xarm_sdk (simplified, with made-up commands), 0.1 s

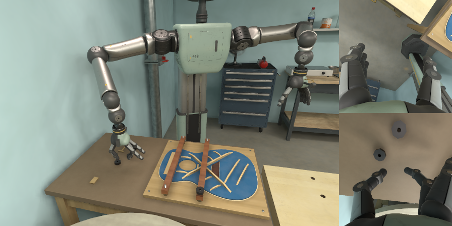R 368 -496 65, -1 0 -100, 15 99 0, 40, tips 0 -29 145, 23 103 129, 0 28 146, -23 97 134. L 371 413 276, -1 1 -100, 0 -100 -1, 126, tips 0 76 145, 23 -74 147, 0 -74 147, -23 -74 147. Base. Camera 1226 -391 670, -90 15 -41, 17 98 -3
right.set_servo_cartesian([368.3, -496.0, 65.3, -179.9, -0.5, 171.2])
right.set_gripper_position(266)
right.move_thumb(0.0, -29.5, 144.7)
right.move_index(23.0, 102.6, 129.2)
right.move_middle(0.0, 27.8, 146.4)
right.move_ring(-23.0, 97.2, 133.8)
left.set_servo_cartesian([370.5, 413.2, 276.3, -179.6, 0.5, 0.0])
left.set_gripper_position(850)
left.move_thumb(0.0, 75.7, 144.9)
left.move_index(23.0, -74.1, 146.5)
left.move_middle(0.0, -74.1, 146.5)
left.move_ring(-23.0, -74.1, 146.5)
base.move(0.0, 0.0, 0.0)

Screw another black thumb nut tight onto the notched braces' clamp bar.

right.set_servo_cartesian([344.7, -521.2, 51.5, -179.8, 0.0, 176.2])
right.set_gripper_position(265)
right.move_thumb(0.0, -29.7, 144.7)
right.move_middle(0.0, 27.2, 146.3)
right.move_ring(-23.0, 101.3, 130.8)
left.set_servo_cartesian([370.6, 413.3, 276.2, -179.7, 0.4, 0.0])
base.move(0.1, 0.1, 0.0)
